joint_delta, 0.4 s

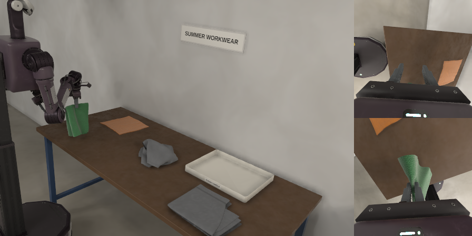R joints 6 6 -44 117 28 -112 37, 371 -7 1040, 6 11 -99, -32 -94 -12, 8. L joints -56 7 0 140 -3 -58 -82, 279 222 969, 43 -2 -90, 90 -2 43, 50. Torso joints 900. Base. Camera -569 -1798 1757, 68 63 -36, 70 -71 8

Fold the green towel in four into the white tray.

R474532514571534512552496 L500500500500501500500500
